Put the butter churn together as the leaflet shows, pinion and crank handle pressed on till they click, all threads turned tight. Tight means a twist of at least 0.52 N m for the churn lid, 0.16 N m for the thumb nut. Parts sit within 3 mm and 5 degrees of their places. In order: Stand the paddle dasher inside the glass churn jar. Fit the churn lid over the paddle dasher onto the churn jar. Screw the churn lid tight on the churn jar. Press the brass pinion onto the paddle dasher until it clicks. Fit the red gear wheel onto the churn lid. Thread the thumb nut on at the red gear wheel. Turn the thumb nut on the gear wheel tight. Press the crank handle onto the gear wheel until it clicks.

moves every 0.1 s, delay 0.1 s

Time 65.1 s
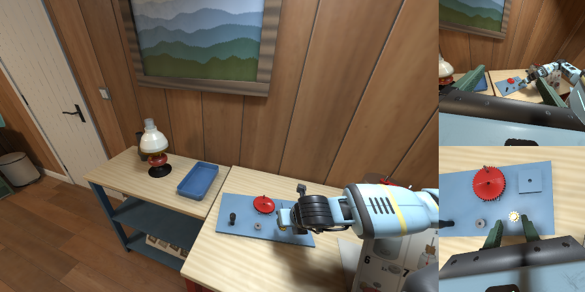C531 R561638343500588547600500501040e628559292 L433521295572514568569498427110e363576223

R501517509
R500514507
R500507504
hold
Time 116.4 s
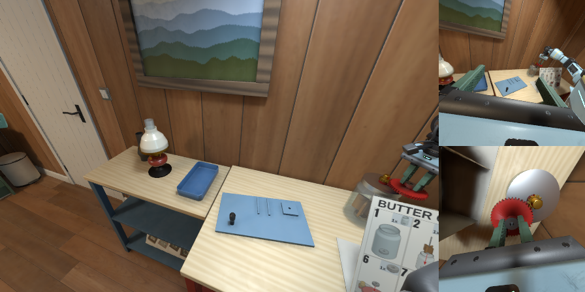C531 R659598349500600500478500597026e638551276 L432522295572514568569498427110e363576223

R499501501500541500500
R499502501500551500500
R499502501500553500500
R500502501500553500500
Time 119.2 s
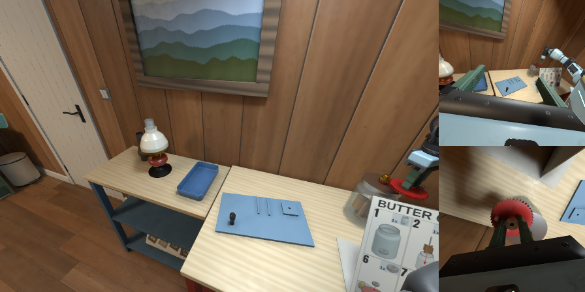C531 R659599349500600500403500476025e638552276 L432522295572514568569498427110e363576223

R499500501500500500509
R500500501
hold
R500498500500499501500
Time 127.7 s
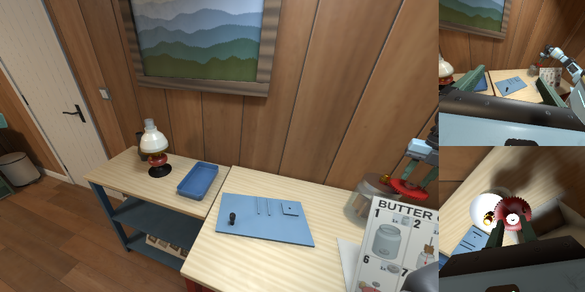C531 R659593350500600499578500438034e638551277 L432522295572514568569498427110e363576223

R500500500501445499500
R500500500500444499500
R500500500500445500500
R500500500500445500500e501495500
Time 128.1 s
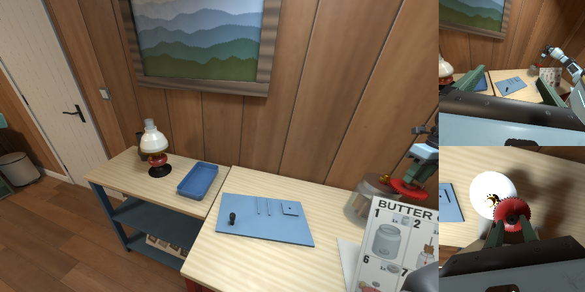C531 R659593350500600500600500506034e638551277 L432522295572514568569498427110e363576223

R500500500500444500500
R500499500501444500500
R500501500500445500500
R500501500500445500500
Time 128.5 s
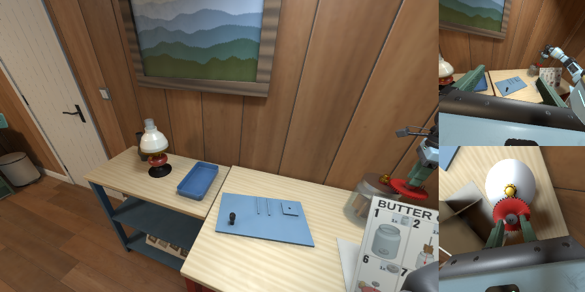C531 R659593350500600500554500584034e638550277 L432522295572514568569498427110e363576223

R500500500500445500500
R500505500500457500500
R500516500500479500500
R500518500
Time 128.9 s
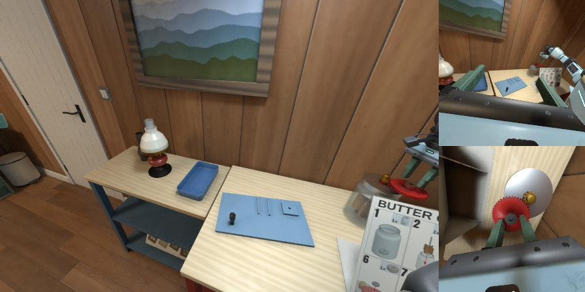C531 R659594350500600500482500598034e638551277 L432522295572514568569498427110e363576223

R501510500
R500502500
hold
R500500500500500500466
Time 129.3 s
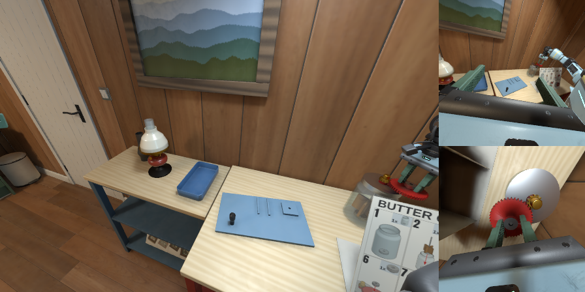C531 R659599350500600500477500597034e638552276 L432522295572514568569498427110e363576223

R500500500
hold
hold
R499500501500512500500
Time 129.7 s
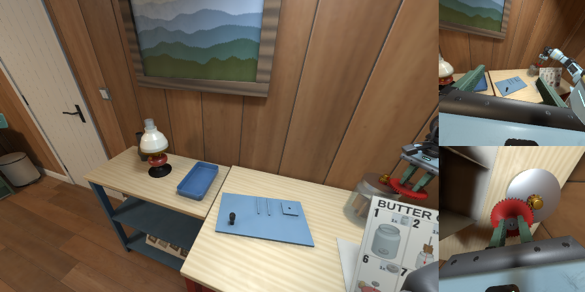C531 R659599350500600500477500597025e638552276 L432522295572514568569498427110e363576223

R499501501500533500500
R499501501500547500500
R499501501500551500500
R499501502500553500500
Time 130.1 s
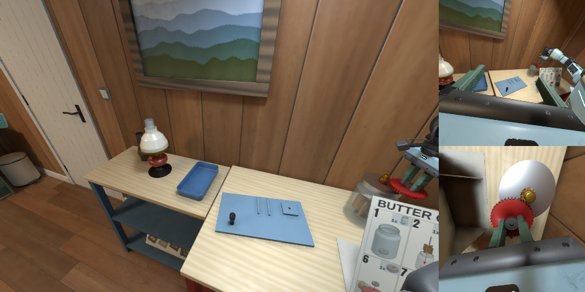C531 R659599350500600500518500598025e638552276 L432522295572514568569498427110e363576223

R499501502500553500500
R499501502500553500500
R499501501500552500500
R499501502500553501500
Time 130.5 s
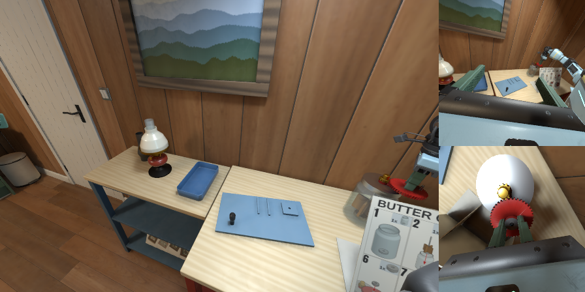C531 R659599350500600500582500558025e638552276 L432522295572514568569498427110e363576223

R499501502500553501500
R499501502500552501500
R499501502500553501500
R499501502500553501500
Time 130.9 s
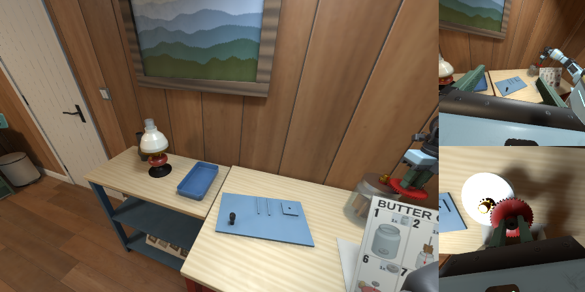C531 R659599350500600500599500483025e638552276 L432522295572514568569498427110e363576223

R499501502500553501500
R499501502500553501500
R500501502500553501500
R500501502500553501500
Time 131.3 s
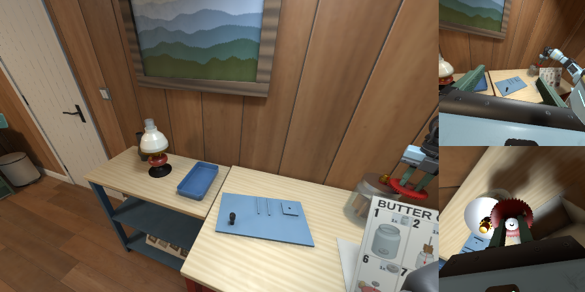C531 R659599350501600500566499425025e638552276 L432522295572514568569498427110e363576223

R499501502500553501500
R499501501500553501500e501496499
R500501501500552501500
R500501502500554501500
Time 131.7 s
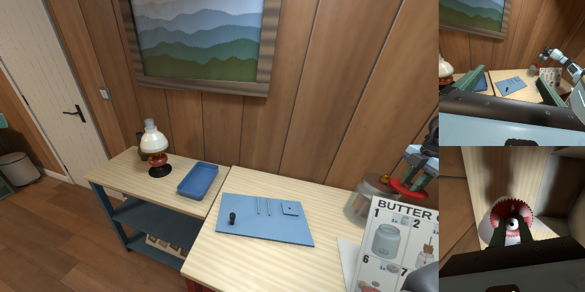C531 R659599350500600499485500401025e638552276 L432522295572514568569498427110e363576223

R500501501500554500500
R499501501500553500500
R500500501500553501500
R499500501500540501500
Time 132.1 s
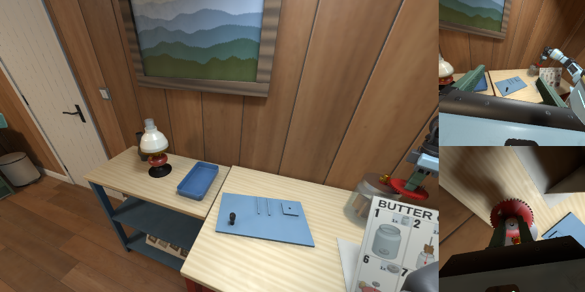C531 R659599349501600499425500434025e638552276 L432522295572514568568498427110e363576223

R499500501500519500500
hold
hold
R499500501501500500510
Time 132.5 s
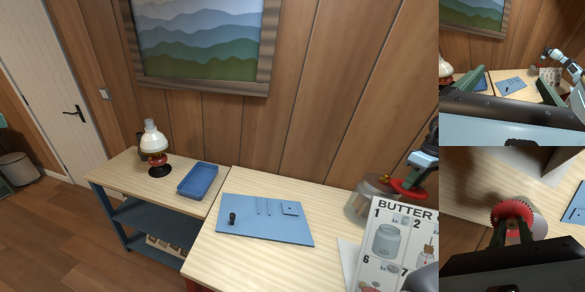C531 R659599349500600499403500476025e638552276 L432522295572514568569498427110e363576223

R499500501501499500509
R500500501500499501500
hold
R500498500500499500500
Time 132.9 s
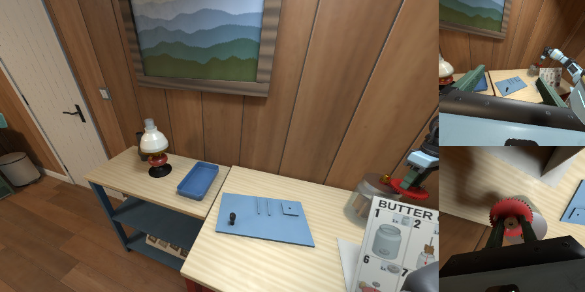C531 R659599350500600500403500475034e638552276 L432522295572514568569498427110e363576223

R500489499500492500500
R501480499500482500500
R500485500500469500500
R500495501500459499500
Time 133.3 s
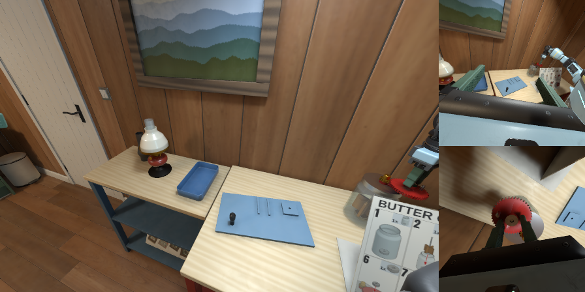C531 R659595350500600500407500463034e638551276 L432522295572514568569498427110e363576223

R501500500500454499500
R500500500500453500500
R500500500500452500500
R500500500500452500500
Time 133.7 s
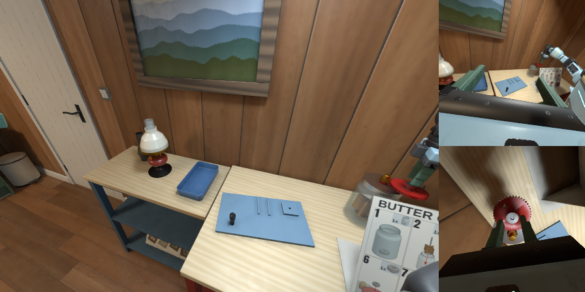C531 R659593350500600500449500414034e638551277 L432522295572514568569498427110e363576223

R500500500500453500500
R500502500501456500500
R500512500501472500500
R500520499500490500500
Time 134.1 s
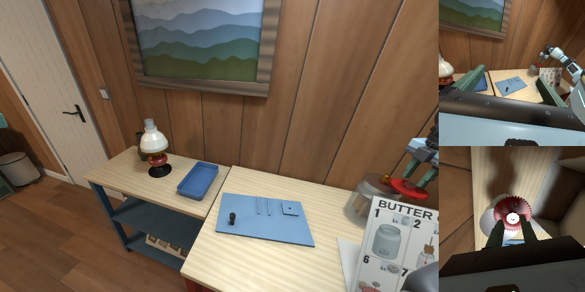C531 R659594350500600500516500401034e638551277 L432522295572514568569498427110e363576223

R500515500
hold
R500500500
R500500500500500500466
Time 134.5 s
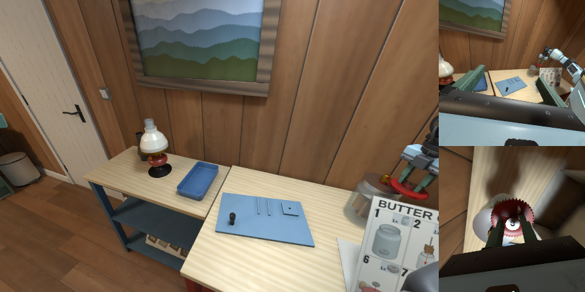C531 R659599350500600500524500403034e638552276 L432522295572514568569498427110e363576223

hold
hold
hold
R499500501500502500500
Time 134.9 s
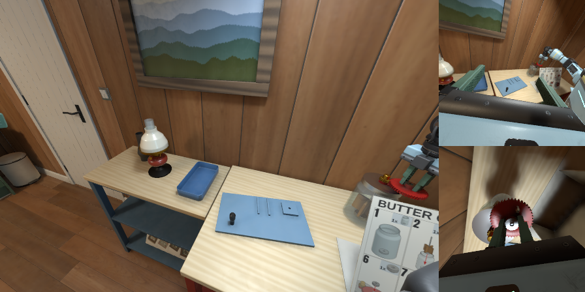C531 R659599350500600500524500403025e638552276 L432522295572514568569498427110e363576223

R499501501500512500500
R499502501500523500500
R499502501500528500500
R499503502500529500500
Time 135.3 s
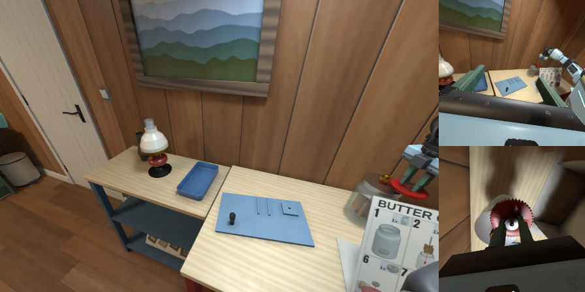C531 R659599350500600500507500400025e638552276 L432522295572514568569498427110e363576223

R499503502500531500500
R499503502500532500500
R499503502500533500500
R499503502500531500500
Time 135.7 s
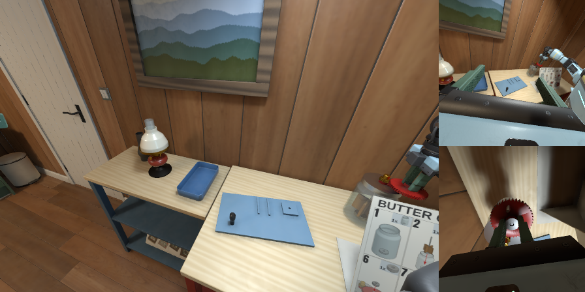C531 R659599350500600500463500407025e638552276 L432522295572514568569498427110e363576223

R499503502500520500500
R500503502500509500500
R502503501
hold
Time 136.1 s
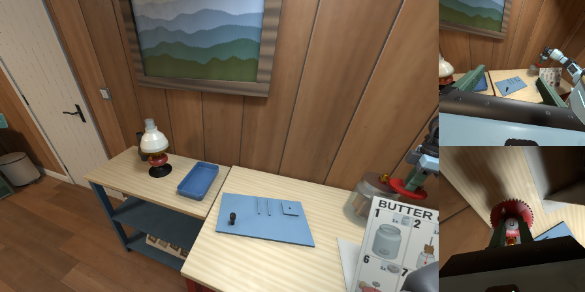C531 R659599350500600500439500421025e639552276 L432522295572514568569498427110e364576223

R501503501
R498503500500500500500
R495502500500500500510
R494502500499500500509
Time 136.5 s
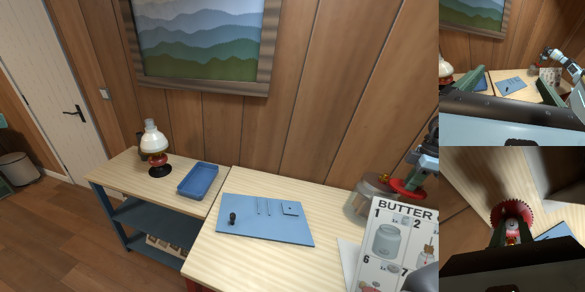C531 R658599350500600500438501421025e639552276 L432522295572514568568498427110e363576223

hold
R499500499500500501500
R500498499
R500486500500498500500
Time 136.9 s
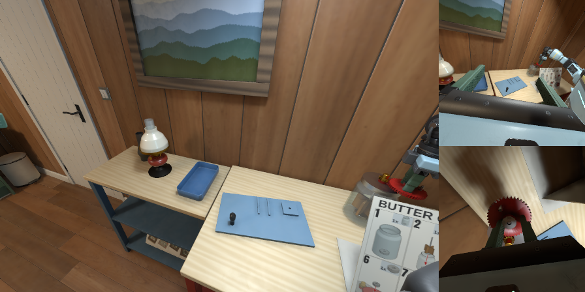C531 R657600350500600500438500421034e639552275 L432522295572514568568498427110e363576223

R496473500500495499510
R484476499499489498500
R473487498498484497500
R467498498499482496500
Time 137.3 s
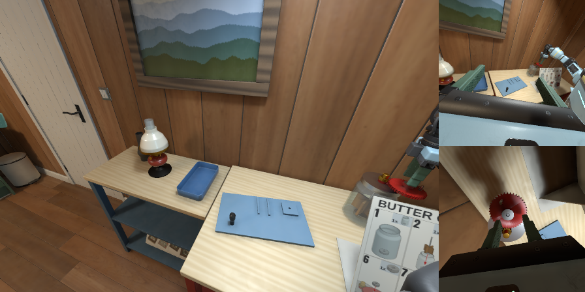C531 R655592350501600500443500418044e638551275 L432522295572514568569498427110e363576223

R467505498500482496500
R467510498500482497500
R467511499500482497500
R467512499500482496500
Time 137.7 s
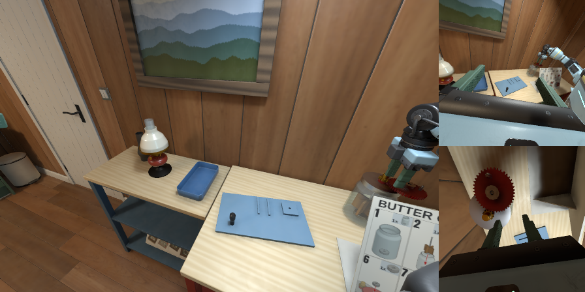C531 R639593349507600500470502405044e640551273 L432522295572514568568498427110e363576223

R467511499500482496500
R467511499500481497500
R467511500501481497500
R467512500501482496500
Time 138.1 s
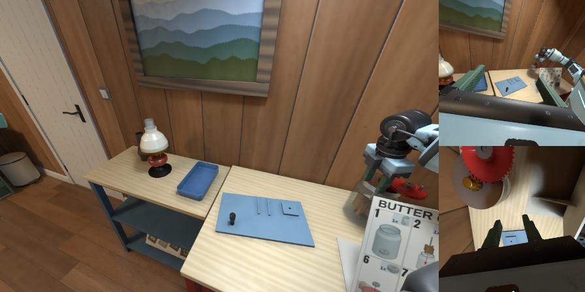C531 R625598348513599503498503400044e639552273 L432522295572514568568498427110e363576223

R466512500501482496500
R466512499500482497500
R467512499500482497500
R467511499501482496500
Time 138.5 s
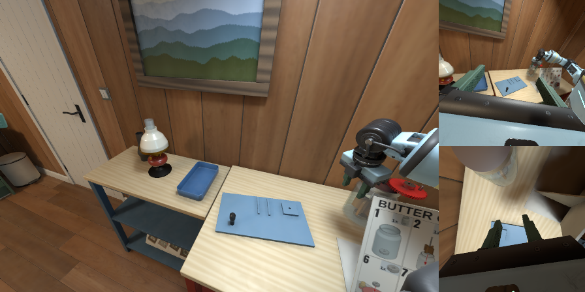C531 R610603348517598508526503403044e638554276 L432522295572514568569498427110e363576223

R466511499501482496500
R466512500500482496500e493503513
R467512500500482496500
R466511500501481497500
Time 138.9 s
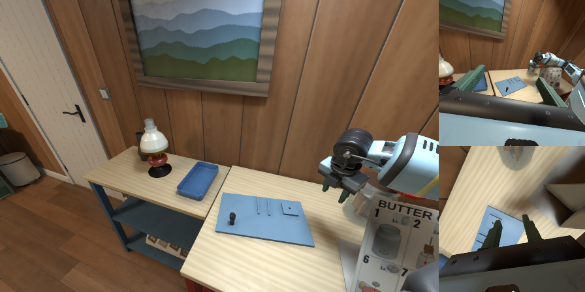C531 R595608347520597514551502414044e635556282 L432522295572514568569498427110e363576223

R466512499501481497500
R466511500502482498500
R465511500503482499500
R465511500504482499500
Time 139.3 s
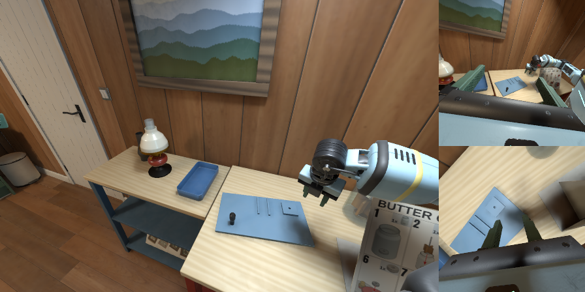C531 R580613347519596521573500432044e631559288 L432522295572514568569498427110e363576223

R465512500504482499500
R465511500504482500500
R465511500504482499500e488506513
R465512500504481499500e487506514
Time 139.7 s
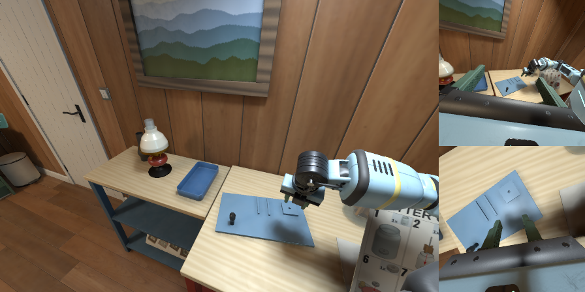C531 R565618347513594531589503455044e626563294 L432522295572514568569498427110e363576223

R464511500504481500500e486508513
R464511499504482500500e485509513
R464510500504482499500
R464512499504482499500
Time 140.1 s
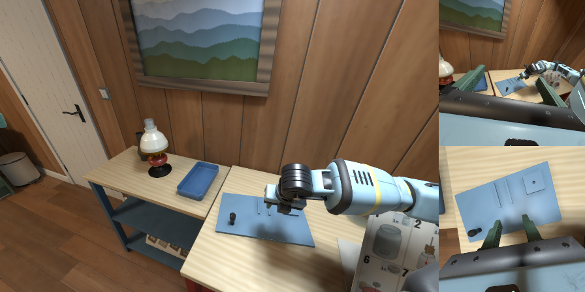C531 R550622347504592539598504482044e620565299 L432521295572514568569498427110e363576223

R464511499504482500500
R464511499504481500500
R465511499504482499500
R465512499504482499500
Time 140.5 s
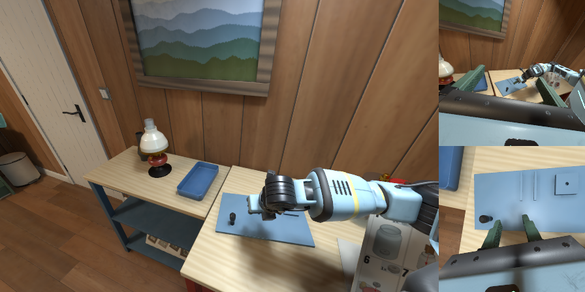C531 R536627346495590544600503506044e612570304 L432522295572514568569498427110e363576223

R465511499504482499500e481506510
R471509499503485500500
R480505499502490500500
R490504499501495500500
